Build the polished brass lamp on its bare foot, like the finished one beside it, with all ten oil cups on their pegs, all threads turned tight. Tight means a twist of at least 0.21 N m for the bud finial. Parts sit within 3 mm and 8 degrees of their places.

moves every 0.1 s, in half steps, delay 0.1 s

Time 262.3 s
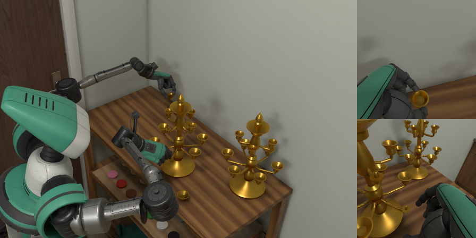C537 R493792575512586550598499478038t515510624i515583625m506543574r490540566l478539560e495751482 L499796691537587467431502428018t515476624i515430626m507455565r490458558l478459552e390770651

R567558443498468500500e490548375 L505418418498476500500
R565562445500468500500e479550384 L493426411498474500500
R562562449500468500500e472544401 L484436404498474500500
R560556455500470500500e469532415 L472444401498474500500
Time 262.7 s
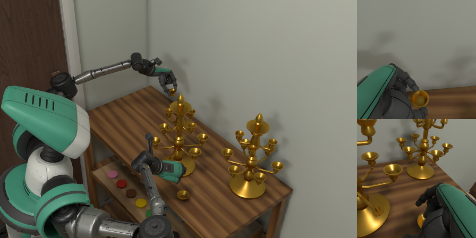C537 R507805563501586550600498501038t515510624i515583625m506543574r490540566l478539560e493760456 L500780674543587474445503417018t515476625i515430625m507455564r490457557l478459552e385764651

R549544466500478500500 L462456397498474500500
R536528477500484498500 L458466396498472500500
R519516489 L456476394498470502500
R506504496 L454482392498470502500e510478499
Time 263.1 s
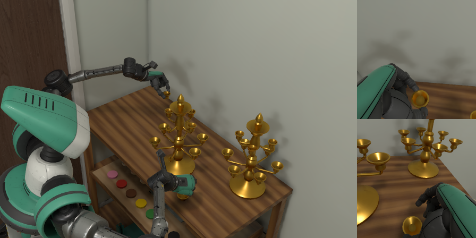C537 R515813556494587550599498516038t515510624i515583625m506543574r490540566l478539560e488766443 L493771653548586484463503407018t515476625i515430625m507455564r490457557l478459552e380760651

R500498500500500500500 L457486390498470502500e523472492
L461490389498468502500e541468489
R500498500 L467494385498466502500e564464483
L477494382498466502500e582454472
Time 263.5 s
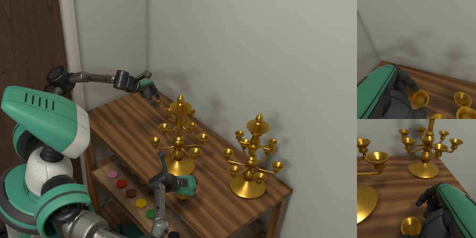C537 R516813556493587550599498517038t515510624i515583625m506543574r490540566l478539560e488766442 L484768632551586495485503401018t515476625i515430625m507455564r490457557l478459552e384755650

L491490381498464504500e594430455
L507488382498464504500e602412432
L527482390500462504500e602404410
L540476403500464502500e587404395
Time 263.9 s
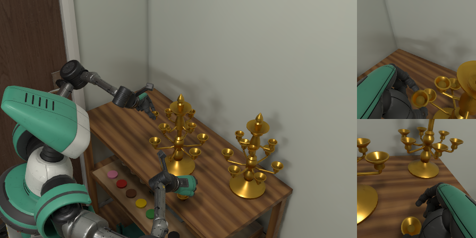C537 R516814556493587550599498517038t515510624i515583625m506543574r490540566l478539560e488766443 L483766608551586508510503401018t515476625i515430625m507455564r490457557l478459552e401742642

L540476429500470502500e562426407
L532480454498480500500e540454429
L518490479498490500500e519478463
L506496494
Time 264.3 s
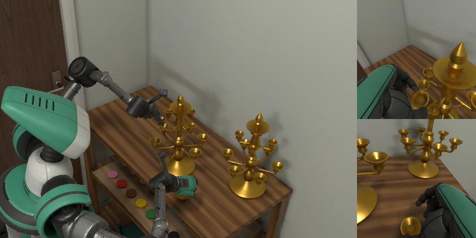C537 R516814556493587550599498517038t515510624i515583625m506543574r490540566l478539560e488766443 L491762596548586518529503404018t515476625i515430625m507455564r490457557l478459552e415727623

Lt499492498l500500499
hold
L502500498
L512502497
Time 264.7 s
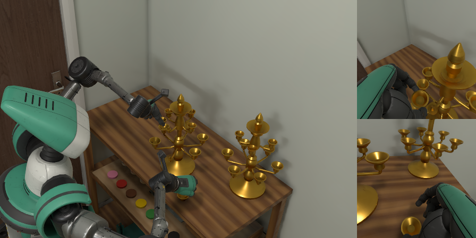C537 R516813556493587550599498517038t515510624i515583625m506543574r490540566l478539560e488766443 L491762595548586517530503405018t514476624i515430625m507455564r490457557l478459551e416726621

L522504496e509494485
L527506494t502492499l501500500e510490479
L525504494498500500500e508488479
L516508495e503490484
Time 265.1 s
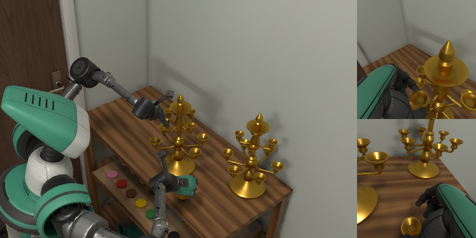C537 R516814556493587550599498517038t515510624i515583625m506543574r490540566l478539560e488766443 L496763594547586517530503405018t514476624i515430625m507455564r490457557l478459551e418725618

L506508498e499490490
L500508500e497492492
L500504500e494490494
hold
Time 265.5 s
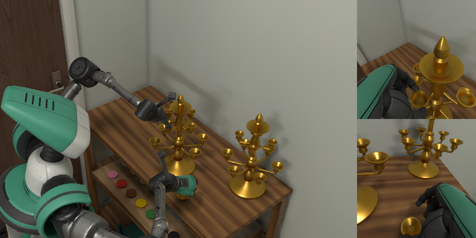C537 R516814556493587550599498517038t515510624i515583625m506543574r490540566l478539560e488766443 L497765594547586517530502404018t515476625i515430625m507455564r490457557l478459551e418723616

L498498498
hold
hold
R500526502 L500502500
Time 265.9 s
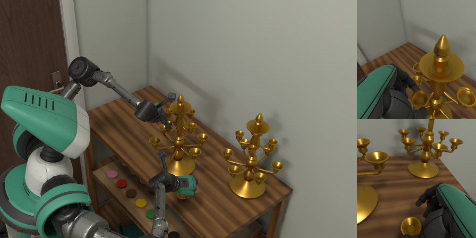C537 R516813556493587550599498517038t515510624i515583625m506543574r490540566l478539560e488766443 L497765594548586517530502404018t515476625i515430625m507455564r490457557l478459551e418723615

R500550502 L500506500e496492494
R500560502 L500510500e493488489
R500548502t500503500i500497500 L500508500t501494499i501505499e493488489
R498530500t500505500i500495500 L498506500t500498500i500502500
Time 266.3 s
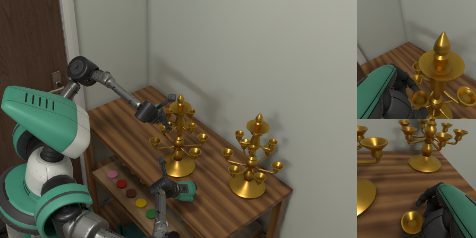C537 R516823556493587549599498517038t515510624i515583625m506543574r490540566l478539560e488769444 L497767594548586517530502405018t515476625i515430625m507455564r490457557l478459551e417721614

R498512500i500495500 L498502500500498500500t500501500i500499500
Rt500504500i500495500 Li500499500
R500502500t500504500i500495500 L500498500500500500500t500502500i500498500
Ri500499500 L500498500t500503500i500497500
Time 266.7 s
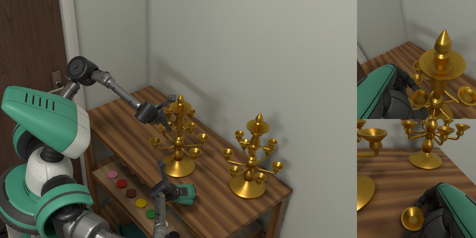C537 R516826556493587550599498517030t515515624i515577625m506543574r490540566l478539560e489771444 L497767594547586517530502405020t515478625i515429625m507455564r490457557l478459551e417721614

Rt501500500i500499500 Lt500507500i500494500m500500502r500501501l500501501
Rt501504499i501494499m500500499r500500499l501500499 Lt500505500i500496500m500501505r500502503l500501504
Rt500507499i501491499m500500497r500500497l501500497 Lm500501507r500503504l500501503
Lm500500506r500501506l501501505
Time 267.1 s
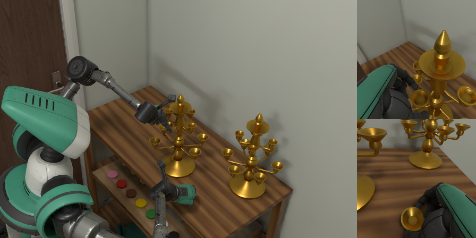C537 R516826556493587550599498517028t515516624i515575625m506544573r490540565l479539559e489771444 L497767594548586517530502405028t515483625i515423625m507456568r490459559l478460554e417721614

Rt500508499m500500497r500500497l501500497 Lm500500505l501501504
R500494500m500500497r500500497 L498496500r500499503l500501504
R498478506500502500500m500500497r500500497l500500498 L486482499500502500500r500500502l500500502
R497454512500504500500i501492499m500500497r500500497l500500498 L472468500r500500502
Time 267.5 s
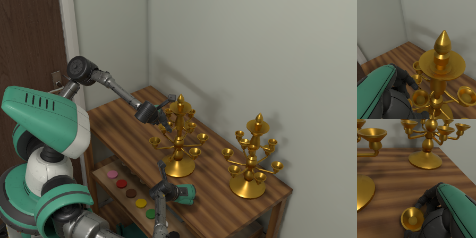C537 R516825556493587550599498516027t515517624i515575625m506544569r491540561l480539556e489771444 L497767594547586517530502405029t515484625i515423625m507457574r490459564l479461559e417721614

R490426523500504500500e509468519 L455462512500502500500
R487404531500504500500m500500497r499501498l500501498e512460531 L443468532500502500500
R483396539e513454539 L437488557
R478400544500500500500e513456541 L438514577
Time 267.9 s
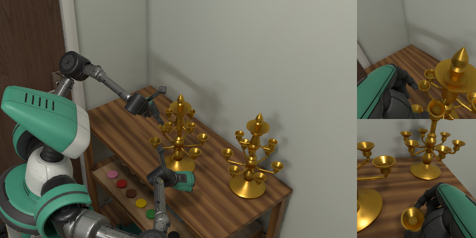C537 R514810562495586550599498513027t515517624i515575625m506544566r490540558l479540553e490765448 L488760598548586516528502404029t515484625i515423625m507457574r490460566l479461559e409718618

R472408552500498498500m500501498r500501499l500501499e514460549 L447528588500498500500
R470420554500496498500e512462553 L455530587e437530557
R468448548500494500500e508472547 L468526570500496502500e453526540
R473466536r500502499e505478537 L482516547
